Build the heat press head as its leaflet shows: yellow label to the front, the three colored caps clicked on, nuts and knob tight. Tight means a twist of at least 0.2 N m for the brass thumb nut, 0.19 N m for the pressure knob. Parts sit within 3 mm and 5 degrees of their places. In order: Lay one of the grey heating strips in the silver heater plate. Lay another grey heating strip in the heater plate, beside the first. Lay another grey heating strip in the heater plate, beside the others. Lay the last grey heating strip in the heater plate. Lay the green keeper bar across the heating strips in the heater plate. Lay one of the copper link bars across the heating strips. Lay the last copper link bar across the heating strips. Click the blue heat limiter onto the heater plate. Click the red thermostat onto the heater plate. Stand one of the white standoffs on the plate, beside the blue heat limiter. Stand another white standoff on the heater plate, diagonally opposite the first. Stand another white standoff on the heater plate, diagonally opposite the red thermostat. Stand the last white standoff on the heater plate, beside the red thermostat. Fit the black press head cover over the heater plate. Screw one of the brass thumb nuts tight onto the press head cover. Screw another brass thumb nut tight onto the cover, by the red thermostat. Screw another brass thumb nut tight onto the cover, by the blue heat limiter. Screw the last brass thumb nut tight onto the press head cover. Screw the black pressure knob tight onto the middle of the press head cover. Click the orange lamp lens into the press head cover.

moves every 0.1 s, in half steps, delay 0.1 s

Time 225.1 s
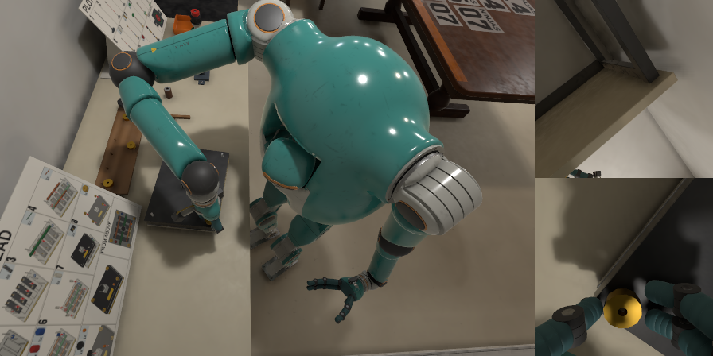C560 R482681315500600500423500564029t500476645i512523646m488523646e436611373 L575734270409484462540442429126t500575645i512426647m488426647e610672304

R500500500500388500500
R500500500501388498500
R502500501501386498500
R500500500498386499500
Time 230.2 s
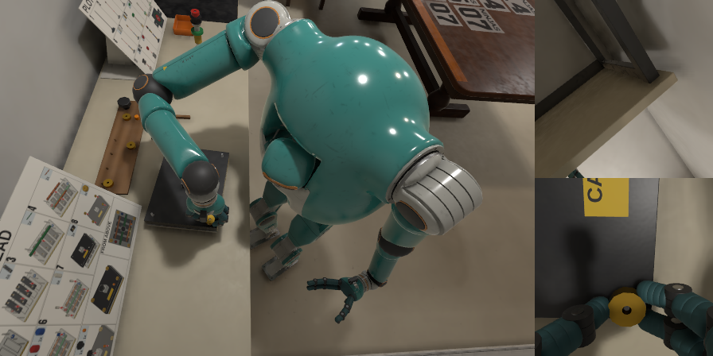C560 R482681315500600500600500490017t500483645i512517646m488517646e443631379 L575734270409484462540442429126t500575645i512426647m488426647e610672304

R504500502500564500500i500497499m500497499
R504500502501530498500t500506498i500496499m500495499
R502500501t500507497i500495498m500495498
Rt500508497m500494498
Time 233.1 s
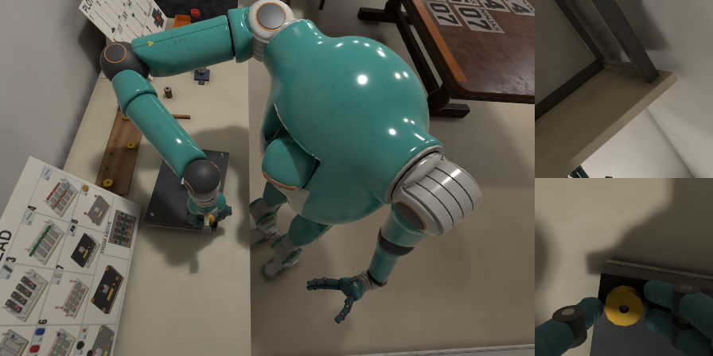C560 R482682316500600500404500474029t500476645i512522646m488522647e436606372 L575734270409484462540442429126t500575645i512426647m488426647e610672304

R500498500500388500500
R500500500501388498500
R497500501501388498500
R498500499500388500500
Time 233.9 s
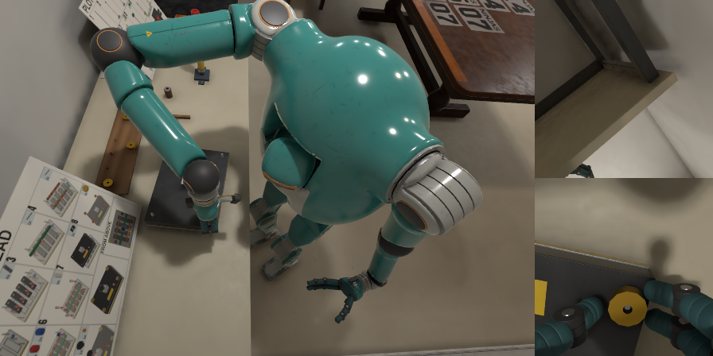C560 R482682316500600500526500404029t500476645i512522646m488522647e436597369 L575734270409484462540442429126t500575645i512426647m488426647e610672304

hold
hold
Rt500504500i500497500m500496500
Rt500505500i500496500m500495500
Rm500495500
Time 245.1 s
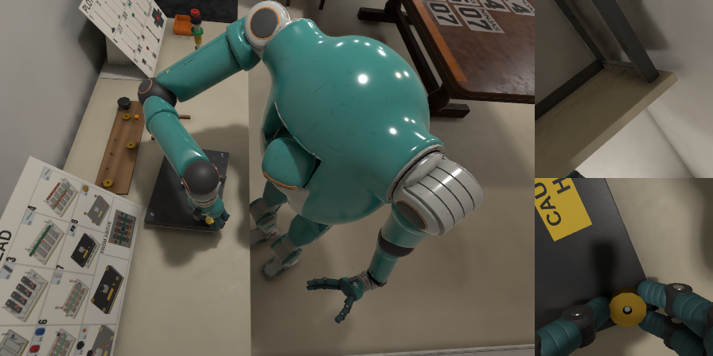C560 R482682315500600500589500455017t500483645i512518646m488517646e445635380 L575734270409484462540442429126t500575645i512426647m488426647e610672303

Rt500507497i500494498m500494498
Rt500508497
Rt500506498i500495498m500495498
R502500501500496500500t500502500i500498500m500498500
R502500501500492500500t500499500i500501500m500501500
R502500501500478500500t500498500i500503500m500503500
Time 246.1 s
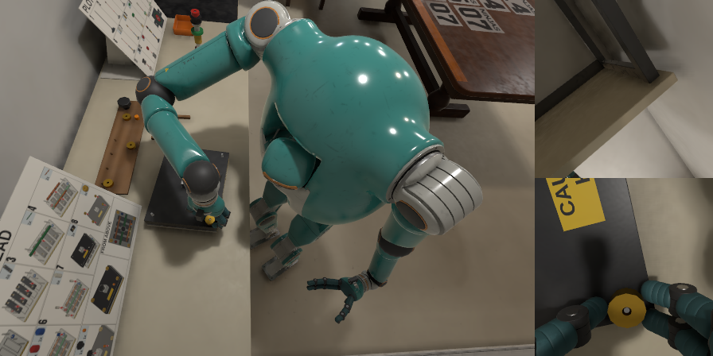C560 R482682315500600500599500484025t500479645i512521646m488521646e443632379 L575734270409484462540442429126t500575645i512426647m488426647e610672303

R501498498501388498500t500498500
R500500500500388500500m500501500
R500500500498388499500
R501500498499388497500
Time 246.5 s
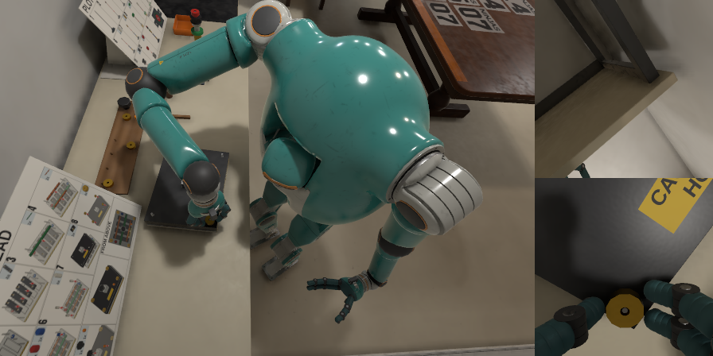C560 R482682315500600500579500562028t500477645i512522646m488522646e440625377 L575734270409484462540442429126t500575645i512426647m488426647e610672303

R501500498501388498500
R500500500500386500500
R500498500500386500500e489464490
R502498501500388500500
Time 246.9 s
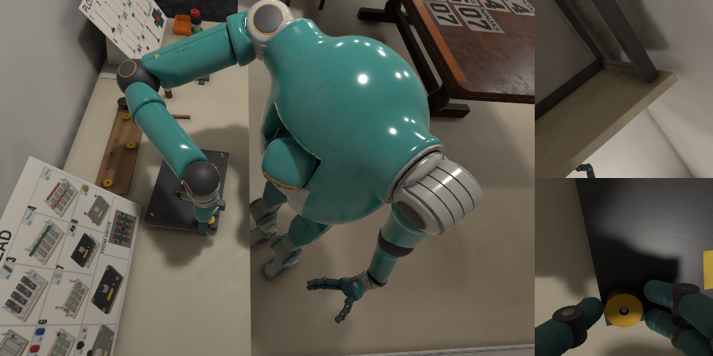C560 R482682315500600500506500600029t500476645i512522646m488523646e438618376 L575734270409484462540442429126t500575645i512426647m488426647e610672303

R502500501501388498500
R500500500499388497500
R499500502498388499500
R499500502500386500500
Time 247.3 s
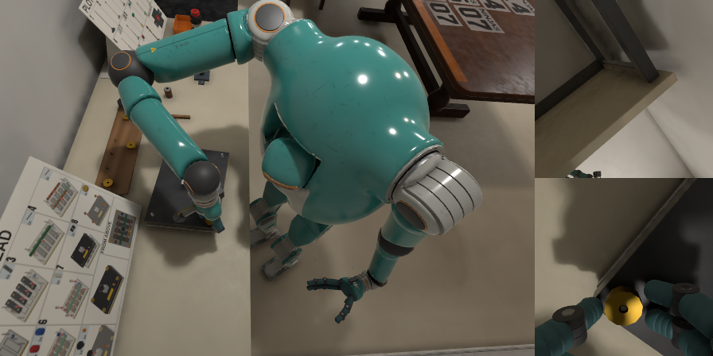C560 R482682315500600500422500563029t500476645i512522646m488523646e436610374 L575734270409484462540442429126t500575645i512426647m488426647e610672304

R500500500500386500500
R501498498500386500500
R500500500501388498500e498470490
R499500502501388498500
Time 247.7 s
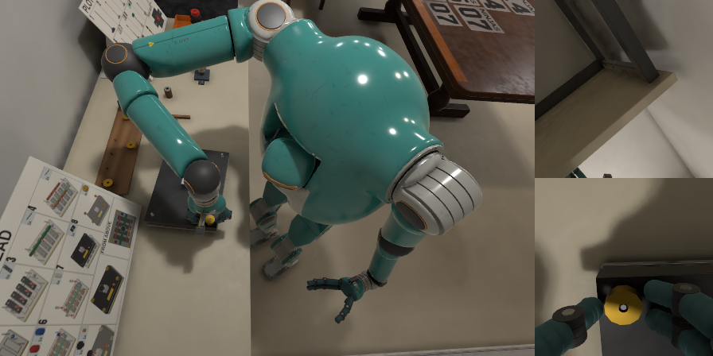C560 R482682315500600500400500493029t500476645i512522646m488523646e436606372 L575734270409484462540442429126t500575645i512426647m488426647e610672304

R497500501500388500500
R500500500500388500500
R500500500501388498500
R500500500501388498500
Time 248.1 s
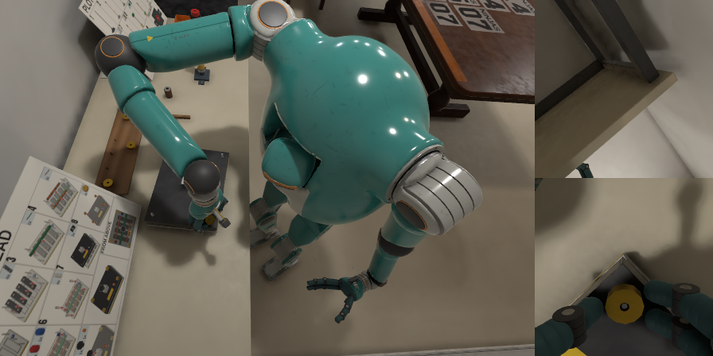C560 R482682316500600500447500416029t500476645i512522646m488523646e436600370 L575734270409484462540442429126t500575645i512426647m488426647e610672304

R499500502500388500500
R500498500498400499500e500476491
R498500499500420500500
R498500499500452500500
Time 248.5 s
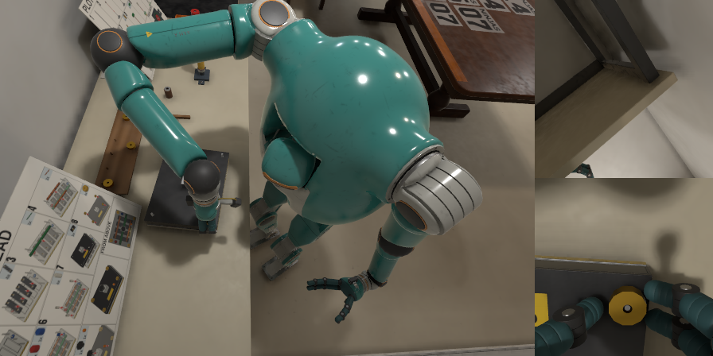C560 R482682316500600500521500402029t500476645i512522646m488523646e436596368 L575734270409484462540442429126t500575645i512426647m488426647e610672304

hold
hold
hold
Rt500504500i500495500m500496500
hold
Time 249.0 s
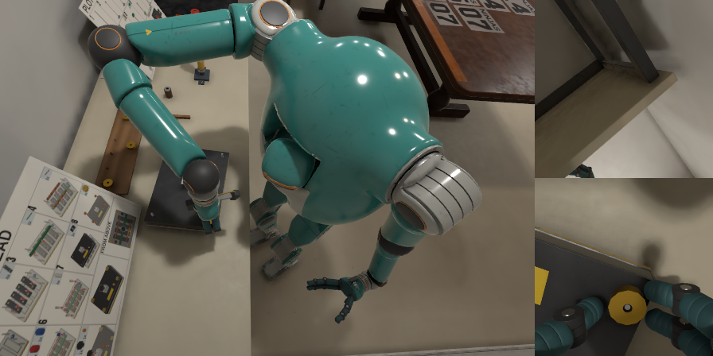C560 R482682316500600500534500406029t500476645i512522646m488523646e436595368 L575734270409484462540442429126t500575645i512426647m488426647e610672304

Rt500504500m500496500
Rt500504500i500501500m500496500
Rt500504500i500501500m500496500
Rt500504500m500496500
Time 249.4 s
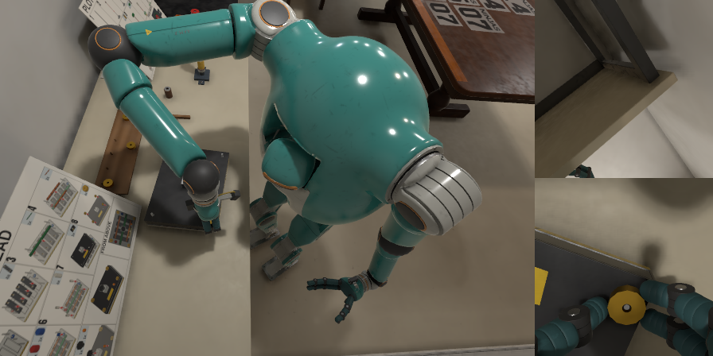C560 R482682316500600500534500406021t500481645i512520647m488519646e436595368 L575734270409484462540442429126t500575645i512426647m488426647e610672304

Rt500499500i500499500m500500501
Rt500509496i500491497m500492497
Rt500520491i500483494m500484493
Rt500527486i500478491m500478490
R500500500500510500500t500520490i500484494m500484493
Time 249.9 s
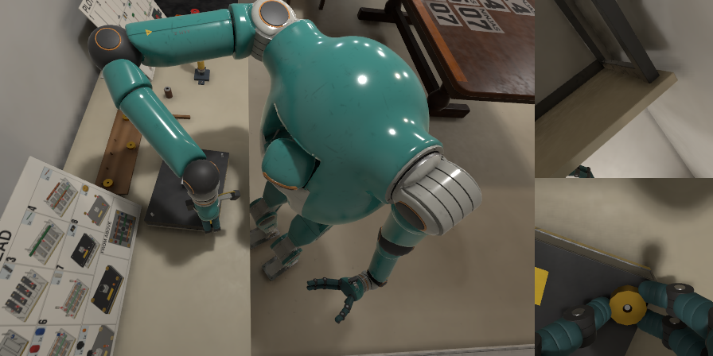C560 R482682316500600500534500406015t500484644i512518646m488515646e436595368 L575734270409484462540442429126t500575645i512426647m488426647e610672304

R500498500500526500500t500517492i500487495m500487495
R502498501500554500500
R502500501500584500500
R502500501500604500500
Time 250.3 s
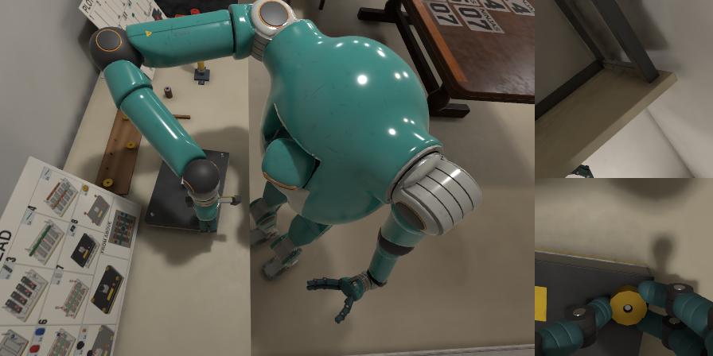C560 R482682316500600500505500400015t500484644i512518646m488516646e436596369 L575734270409484462540442429126t500575645i512426647m488426647e610672304

R500500500500612500500
R500500500500614500500t500518492i500485495m500485494
R500500500502612501500t500521490i500483494m500483493
R500500500502612501500t500523488i500481493m500481492
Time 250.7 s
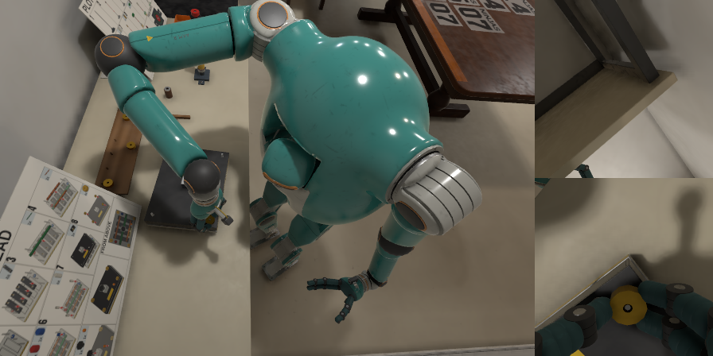C560 R482682316500600500430500429015t500484644i512518646m488515646e435602371 L575734270409484462540442429126t500575645i512426647m488426647e610672304

R498500499500612500500t500525487i500480492m500480491e502516505
R498500499499614502500m500481491
R497500501501614503500i500481492
R497500501502614501500
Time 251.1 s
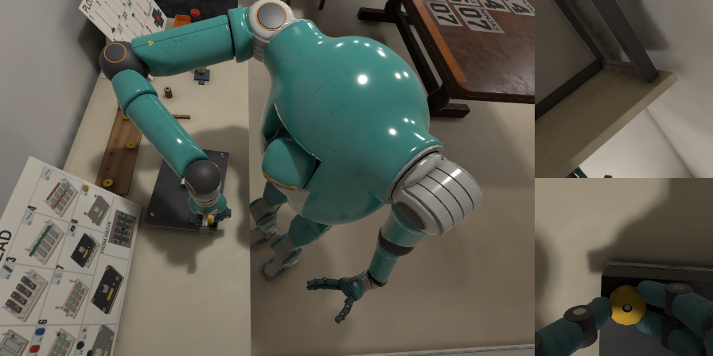C560 R483682315500600500400500505014t500484644i512517646m488515646e436606372 L575734270409484462540442429126t500575645i512426647m488426647e610672304

R497500501500614500500
R496500503500612500500
R496500503502612501500
R496500503502612501500
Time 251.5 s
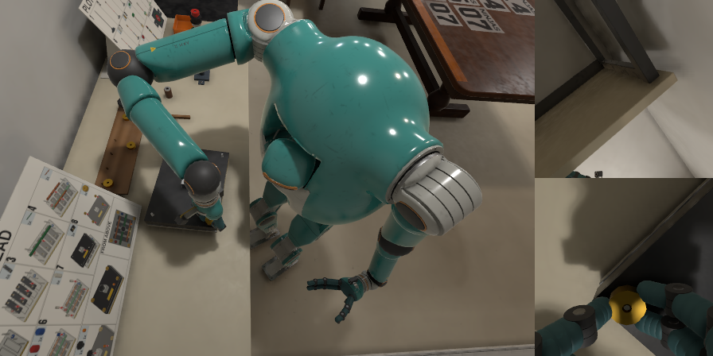C560 R483682315501600500446501584014t500484645i512517646m488515646e437613374 L575734270409484462540442429126t500575645i512426647m488426647e610672304

R498500504502612501500
R497500505502614501500
R497500505502614501500
R497500505502612501500
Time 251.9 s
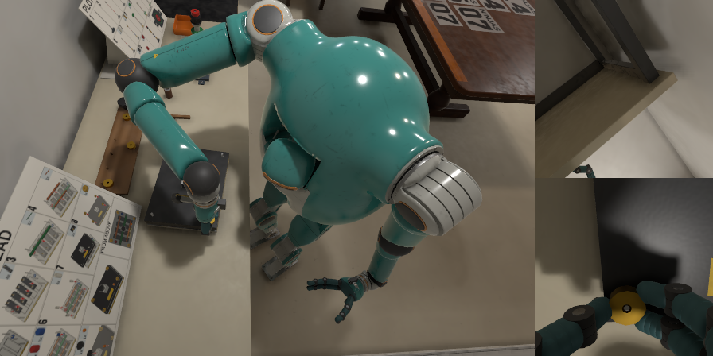C560 R482682315500600499516500599014t500484645i512517646m488515646e438618375 L575734270409484462540442429126t500575645i512426647m488426647e610672304

R499500506502612501500
R499500506502614501500
R499500506502612501500
R502500505502612501500
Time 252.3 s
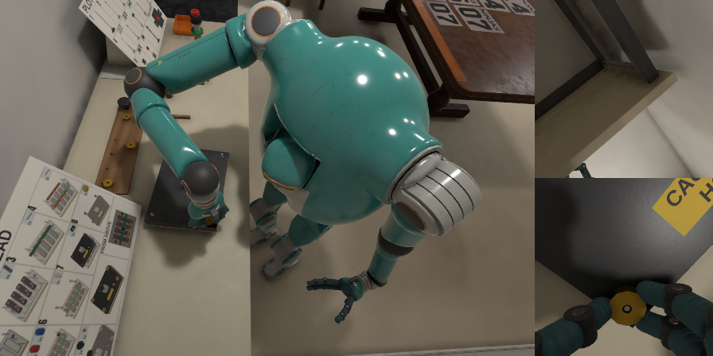C560 R482682315500600500590500544015t500484644i512517646m488515646e441627378 L575734270409484462540442429126t500575645i512426647m488426647e610672304

R502500505500612500500
R502500505500606500500
R503500504500594500500e515526506
R504502502500566500500
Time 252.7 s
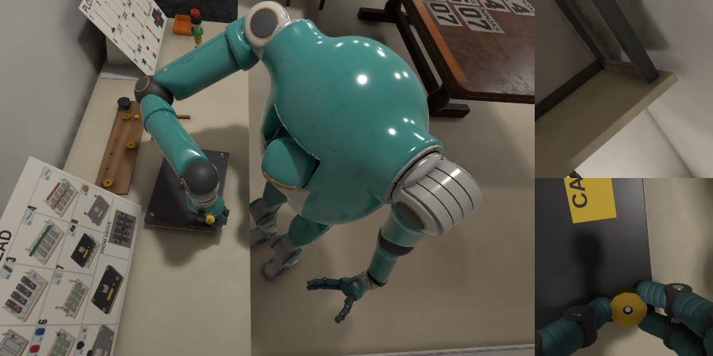C560 R481682315500600500595500470016t500484645i512517646m488517646e444634380 L575734270409484462540442429126t500575645i512426647m488426647e610672304

R504502502500532500500
R504500502500510500500i500482493m500477491
R501500498
Rt500523488i500487495m500478491
